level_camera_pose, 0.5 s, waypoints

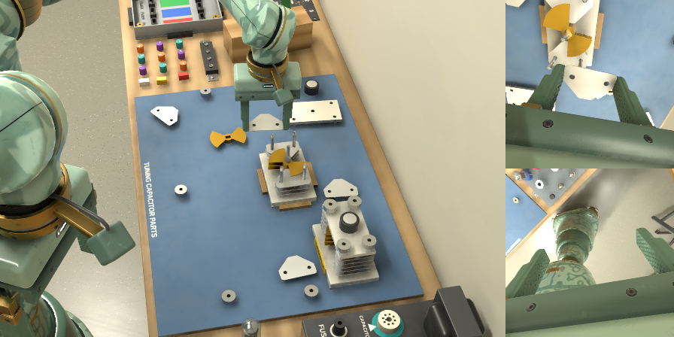R -178 556 362, 0 100 0, -30 0 -95, 110. L 23 874 928, -1 100 0, -100 -1 -6, 61. Base. Camera 1864, 0 73 68, 100 0 0
R455639341500600500470500405110 L506718482499600500400499494061 B500500500

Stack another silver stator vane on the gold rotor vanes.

R455639340500600500470500405110 L519719460500600501401500483051
